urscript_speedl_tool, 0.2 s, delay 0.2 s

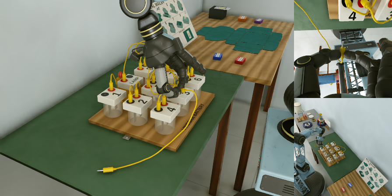R 96 400 744, 44 89 -9, 47 -14 87, 4, tips 0 -16 157, 30 97 176, 0 11 160, -30 108 171. Base. Camera 598, 0 50 87, 100 0 0

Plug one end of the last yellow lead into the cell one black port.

speedl(in_tool([0.047, -0.014, 0.088, -0.01, -0.03, 0.00]), a=5)
rq_move(255)
set_thumb([0.000, 0.000, 0.000])
set_index([0.000, -0.014, 0.005])
set_middle([0.000, 0.000, 0.000])
set_ring([0.000, 0.000, 0.000])
set_base([0.000, 0.000, 0.00])
